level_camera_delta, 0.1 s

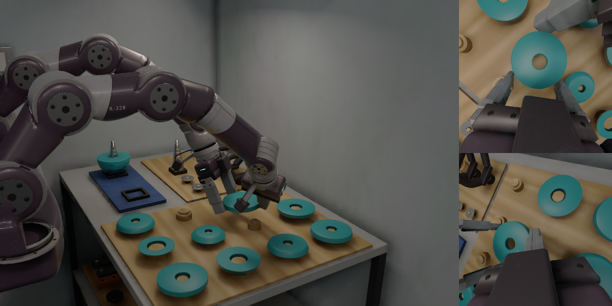R 93 502 1046, 10 79 61, 90 19 -38, 0. L -4 515 1081, 37 92 -15, -36 0 -93, 86. Base. Camera 579, 0 33 94, 100 -1 0

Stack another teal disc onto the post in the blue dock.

R455481538500494502500 L463476529499497499498 B500500500
